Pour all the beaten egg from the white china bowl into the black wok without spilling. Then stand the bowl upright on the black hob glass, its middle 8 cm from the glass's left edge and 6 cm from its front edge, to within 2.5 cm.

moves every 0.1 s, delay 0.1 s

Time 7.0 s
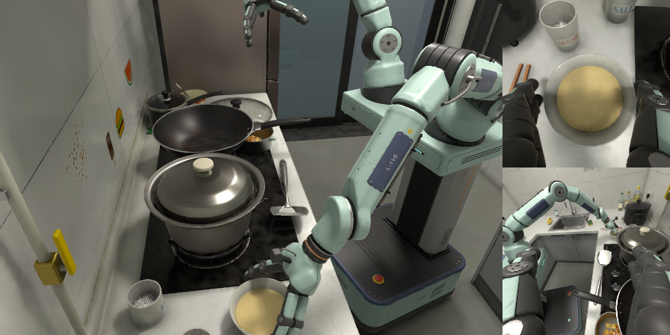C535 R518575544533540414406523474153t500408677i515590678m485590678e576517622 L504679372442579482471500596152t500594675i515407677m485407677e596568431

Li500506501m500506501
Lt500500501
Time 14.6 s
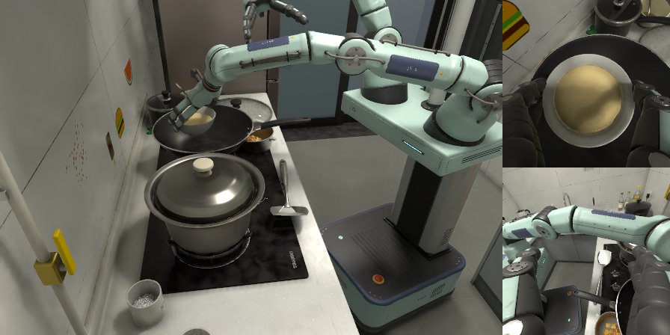C535 R518575544533540414406523474153t500408677i515590678m485590678e576517622 L448644534455580540567500574138t500586677i515424678m485425678e568582502

hold
hold
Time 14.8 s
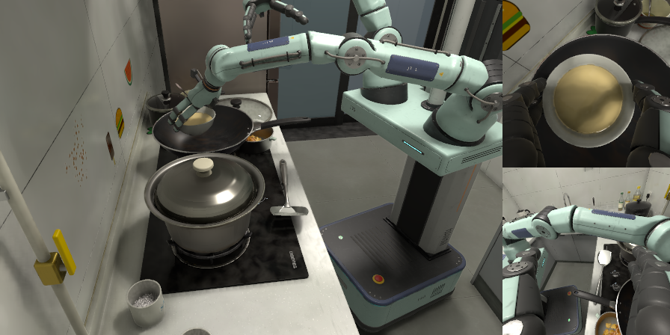C535 R518575544533540414406523474153t500408677i515590678m485590678e576517622 L448644534455579541567500574138t500586677i515424678m485425678e568582502

hold
L498498501500500502500
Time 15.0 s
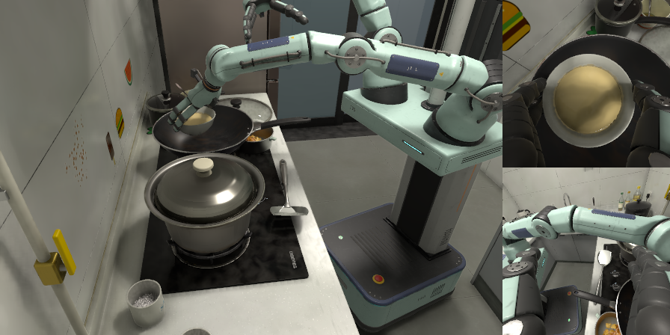C535 R518575544533540414406523474153t500408677i515590678m485590678e576517622 L448644534455579541567500574138t500586677i515424678m485425678e569582502

L495499501500501503500
L491500503500501505500
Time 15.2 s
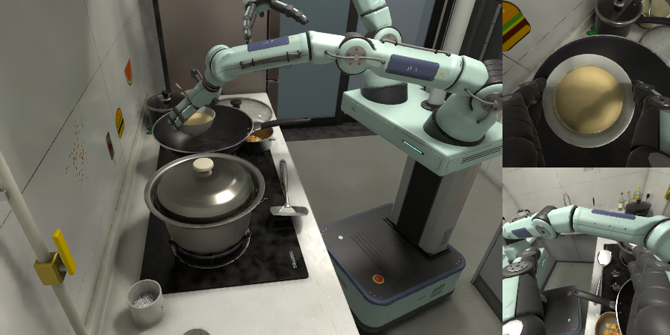C535 R518575544533540414406523474153t500408677i515590678m485590678e576517622 L448644535453579541567501574138t500586677i515424678m485425678e568582502

L487500503500501508500
L484499504500501511500
